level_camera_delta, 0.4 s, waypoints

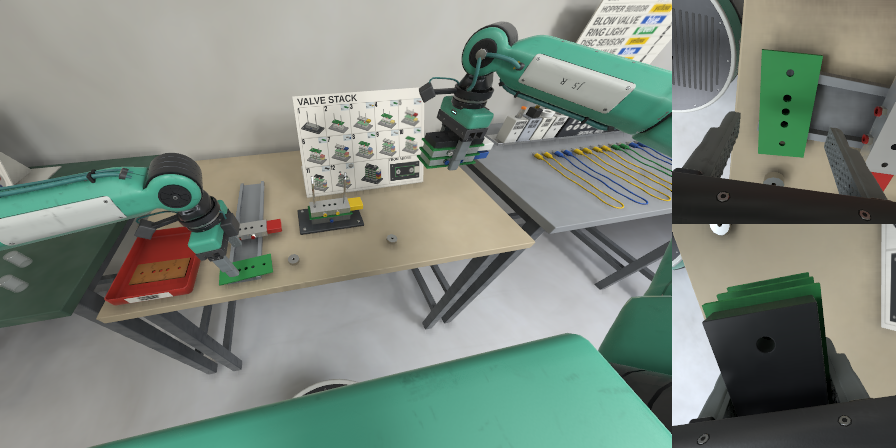R 266 290 488, 0 100 -1, -19 1 98, 56. L -230 422 292, 10 99 2, -21 0 98, 72. Base. Camera 496, 0 73 68, 100 0 0

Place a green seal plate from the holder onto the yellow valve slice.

R500498500500500500490 L507501500500500500500 B500500500
